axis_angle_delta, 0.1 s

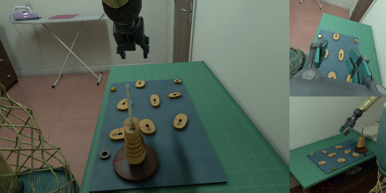R 662 -9 284, 9 70 -71, 99 -13 -1, 62. Camera 653 -638 498, 5 84 -54, 99 -9 -5

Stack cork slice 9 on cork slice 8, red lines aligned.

position: 0.4 4.8 -3.9; rotation: 0.22 -0.23 -0.95 1.4
